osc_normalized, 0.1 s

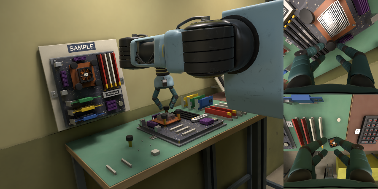R 385 -326 126, 0 0 -100, 0 -100 0, 16, tips 19 -16 131, 19 16 131, -19 16 131, -19 -17 131. L 528 -23 73, 0 0 -100, 60 80 0, 29, tips 18 23 131, 19 -23 131, -19 -23 131, -19 22 131. Base. Camera -227 592 350, 82 -54 -22, -57 -82 -11

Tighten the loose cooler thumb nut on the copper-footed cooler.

[0.000, 0.000, 0.000, 0.000, 0.000, 0.000, 0.71, 0.000, 0.000, 0.000, 0.000, 0.000, 0.000, 0.000, 0.000, 0.000, 0.000, 0.000, 0.000, -0.002, 0.022, 0.000, 0.002, 0.001, 0.360, 0.47, 0.000, 0.000, 0.000, 0.000, 0.000, 0.000, 0.000, 0.000, 0.000, 0.000, 0.000, 0.000, 0.000, 0.000, 0.000]
